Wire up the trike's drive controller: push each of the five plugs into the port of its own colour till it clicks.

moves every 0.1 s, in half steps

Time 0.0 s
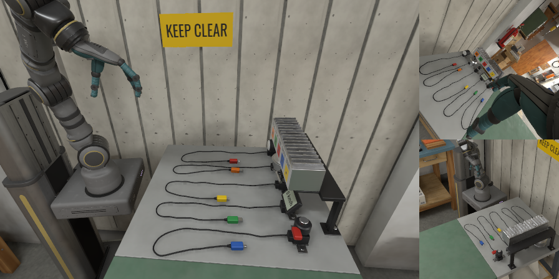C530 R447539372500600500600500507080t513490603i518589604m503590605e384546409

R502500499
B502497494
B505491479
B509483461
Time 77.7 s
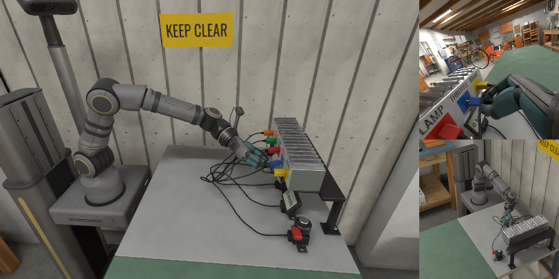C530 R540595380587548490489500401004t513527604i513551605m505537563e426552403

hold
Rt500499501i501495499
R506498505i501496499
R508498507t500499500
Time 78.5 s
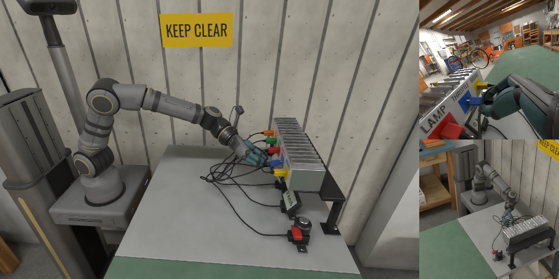C530 R540594381587548490489500401005t513526604i513552606m505537563e426552403

R506490515
R508492517
R508492514
R508494511i500498500
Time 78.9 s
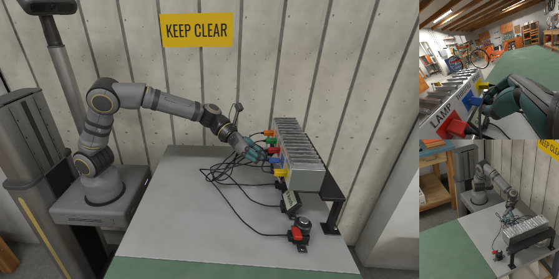C530 R540592383587548490489500401003t513527604i514547603m505537563e426551403

R510496507i500501501
Ri499503501
Ri499505502
R508500501i499506502
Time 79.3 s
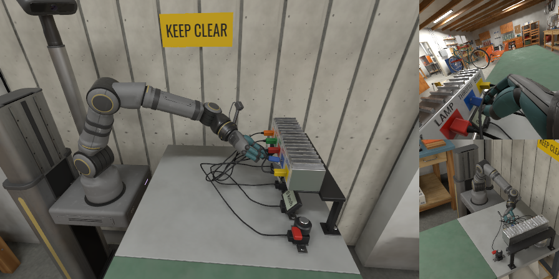C530 R540592384587548490489500401002t513527604i514547604m505537563e426551404

Ri499507502
Ri499508502
Ri499508502
Ri499508502
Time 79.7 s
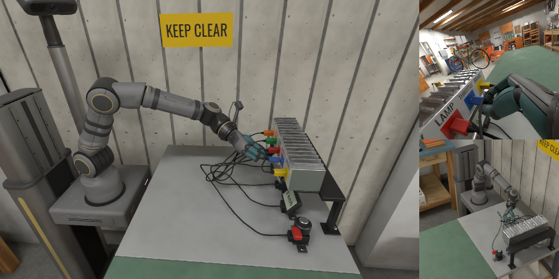C530 R540592384587548490489499401005t513527604i513551605m505537563e426551404

Ri499507502
hold
Rt500499501
Ri500499500
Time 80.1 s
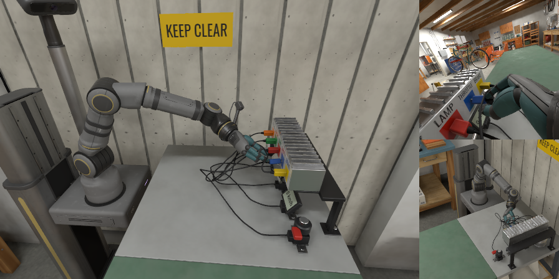C530 R540592384587548490489500401009t512526605i512559607m505537563e426551404

Ri501496500
Ri501495499
Ri501494499
Rt500500499i501494498
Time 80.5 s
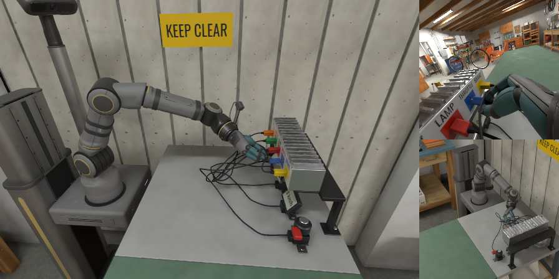C530 R540592384587548490489500401007t512526605i512555606m505537563e426552404

Ri501495499
Rt500500499i501496499
hold
hold
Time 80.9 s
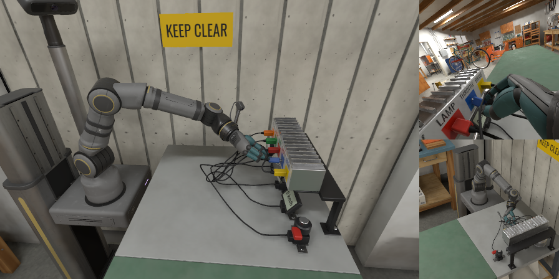C530 R541592384587548491490500401005t512526604i513551605m505537563e427552403

hold
R497500500t501496501i500503500
R493500498t500495501i499504500
R489502496t500495501i499505500
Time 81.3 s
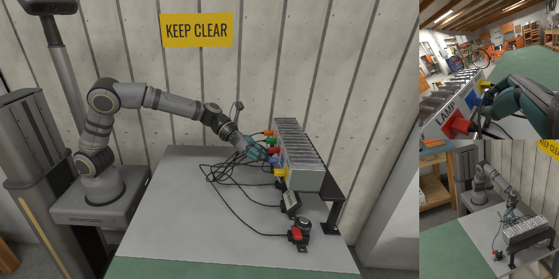C530 R540592384587548491490500401009t513523605i513554605m505537563e426551404

R488506491t500496500
R490512490
R494516492t501500500
R496514495t500501500
